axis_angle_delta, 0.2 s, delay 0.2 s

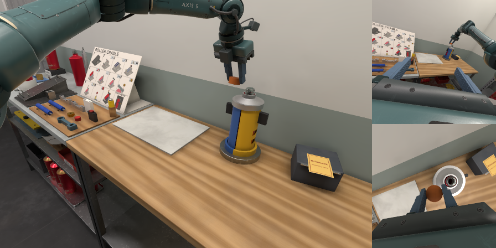R 309 -783 274, 16 -33 -93, -90 -44 1, 38. L 425 113 326, 18 -98 -7, -98 -18 9, 110. Base. Camera -275 -433 461, 84 -26 -48, -29 -96 2

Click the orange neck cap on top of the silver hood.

right position: -2.9 -4.1 0.2; rotation: 0.25 0.17 -0.95 5.1; gripper: 0.0
left position: 0.0 0.0 0.0
base: 0.0 0.0 0.0
